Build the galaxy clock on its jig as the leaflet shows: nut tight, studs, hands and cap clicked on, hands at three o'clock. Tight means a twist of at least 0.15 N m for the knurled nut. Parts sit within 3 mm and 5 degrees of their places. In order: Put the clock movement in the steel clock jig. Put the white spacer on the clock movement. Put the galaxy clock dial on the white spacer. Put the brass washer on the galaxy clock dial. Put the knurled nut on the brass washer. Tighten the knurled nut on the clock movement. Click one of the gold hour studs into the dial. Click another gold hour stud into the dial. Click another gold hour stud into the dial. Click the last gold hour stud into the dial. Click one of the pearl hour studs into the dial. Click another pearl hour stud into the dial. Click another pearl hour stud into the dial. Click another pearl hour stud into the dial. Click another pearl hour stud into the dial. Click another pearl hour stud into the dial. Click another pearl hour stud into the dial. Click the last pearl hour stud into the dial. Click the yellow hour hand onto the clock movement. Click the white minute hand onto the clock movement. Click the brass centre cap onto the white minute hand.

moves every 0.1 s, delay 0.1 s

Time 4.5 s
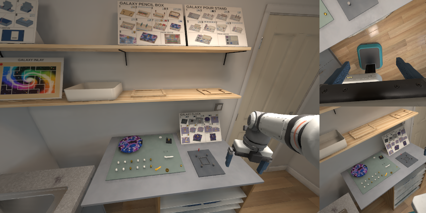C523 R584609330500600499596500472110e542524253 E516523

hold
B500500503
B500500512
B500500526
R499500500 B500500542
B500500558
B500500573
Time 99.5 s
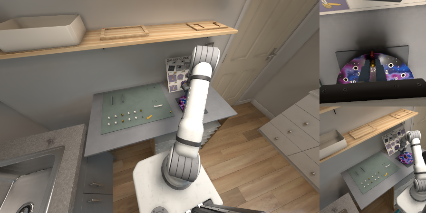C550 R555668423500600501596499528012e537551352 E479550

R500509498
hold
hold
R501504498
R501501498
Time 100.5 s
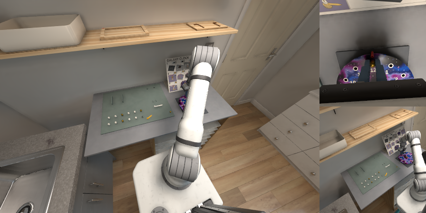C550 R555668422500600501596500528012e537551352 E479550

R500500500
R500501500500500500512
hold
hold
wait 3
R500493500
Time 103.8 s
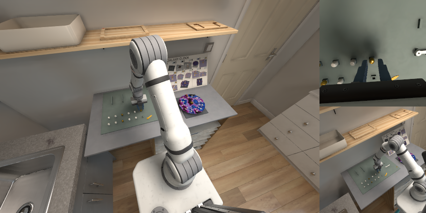C550 R456668384500600500596500528024e485537333 E479550

hold
hold
hold
R501504500
R501509500
R501512500
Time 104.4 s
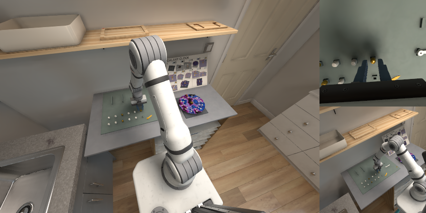C550 R456670384500600500596500528024e485538333 E479550

R500511500
R500507499
hold
hold
R500499500500500500476
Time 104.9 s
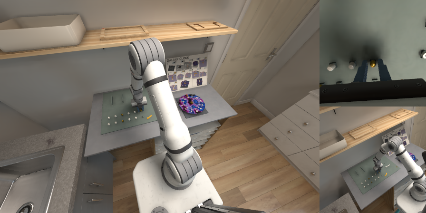C550 R456673383500600500596500528024e484540335 E479550

hold
hold
hold
hold
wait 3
R501492500
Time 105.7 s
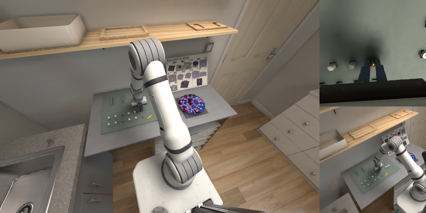C550 R456672383500600500596500528012e484540335 E479550

R504485501
R516483503
R531486505
R543488508
R550489509
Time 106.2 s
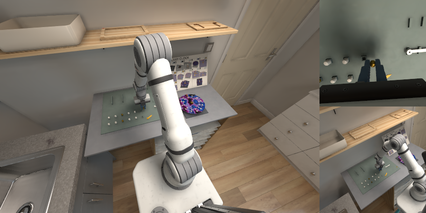C550 R467666385500600500596500528012e492535332 E479550

R554490510
R555490510
R556489510
R556489510
R556490510
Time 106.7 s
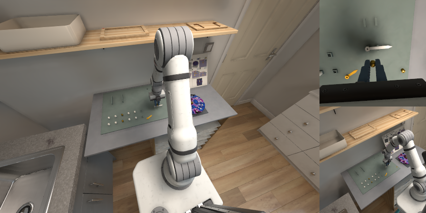C550 R497660391499600500596501528012e507531332 E479550

R555492511
R555493511500500499500
R556493510
R556494510
R556495510
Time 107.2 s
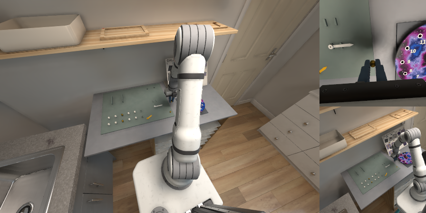C550 R523656396499600500596501528012e520531332 E479550

R556497510
R556497510
R556498510500500499500
R556499510
R556499510
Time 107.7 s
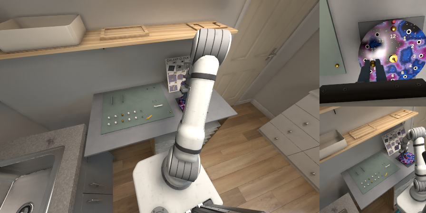C550 R551655401499600500596501528012e533534335 E479550

R556499510
R555499510
R552502509
R542509507
R531517505
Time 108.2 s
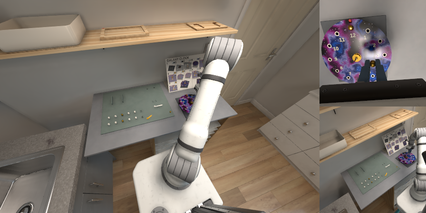C550 R577656406499600500596501528012e547542339 E479550

R518520504
R509518502
R503510500
hold
hold
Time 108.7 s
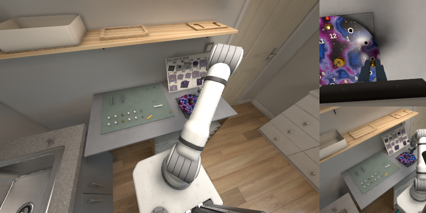C550 R582663407500600500596500528012e551546343 E479550

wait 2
R499503501
R499506502
R499508502
R500507500
R500507499
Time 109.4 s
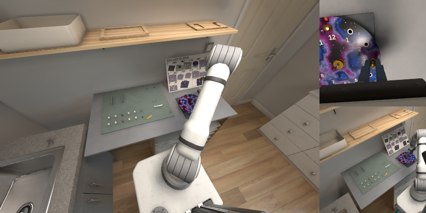C550 R582666408500600500596500528012e551548344 E479550

R500506500
hold
R500501500
hold
hold
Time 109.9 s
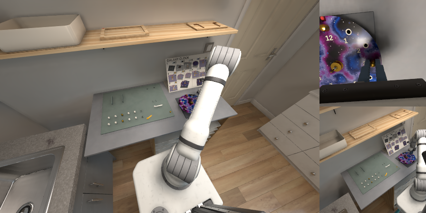C550 R582668408500600500596500528012e551549344 E479550

R499500500
R498501500
R498503499
R498505499
R498507499
R498509499
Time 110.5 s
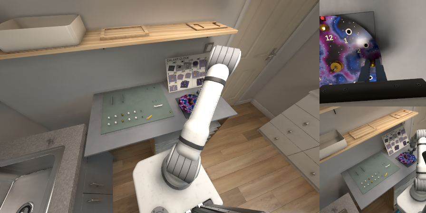C550 R582668408500600501596499528012e551549345 E479550

R498510499
hold
hold
R498506499
R498503499
R499500500
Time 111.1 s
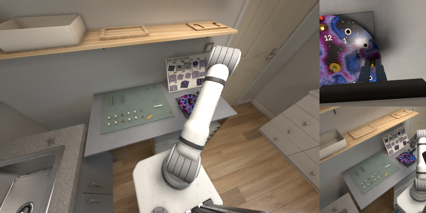C550 R582668408500600500596500528012e551549345 E479550

R499498500
R499497500
hold
hold
hold
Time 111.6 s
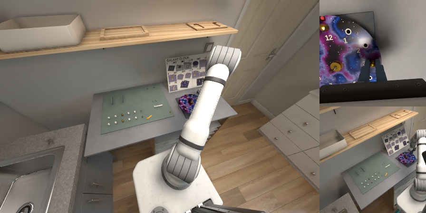C550 R582667408500600500596500528012e551548344 E479550

R500501500
R500502500500500500512
hold
hold
hold
hold
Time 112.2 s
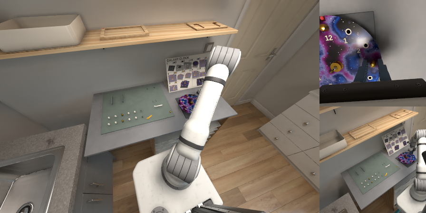C550 R582668408500600500596500528024e551549345 E479550

hold
R500492500
R499483499
R493475497
R483473494
R468481491
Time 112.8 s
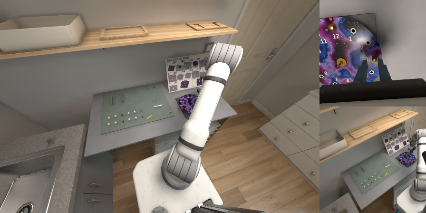C550 R579660407500600500596500528024e548543341 E479550

R454492487
R447499484
R445499483
R445499483
R445499483
